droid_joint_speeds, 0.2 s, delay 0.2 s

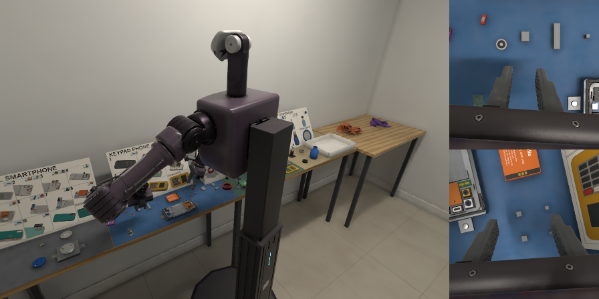R joints 35 43 -70 105 -49 -30 -125, 392 -49 868, 16 39 -91, 92 -38 0, 63. L joints 9 64 -44 112 -38 -36 -101, 420 248 869, 38 -14 -91, -34 -94 0, 27. Torso joints 854. Base. Camera -496 679 1667, 59 -67 -45, -74 -67 2

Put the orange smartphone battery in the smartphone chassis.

[0.21, -0.57, -0.09, -0.55, -0.10, 0.03, -0.10, 0.43, 0.13, 0.10, 0.07, -0.36, -0.11, 0.42, -0.24, 0.75, 0.000, 0.000, 0.000, 0.00]
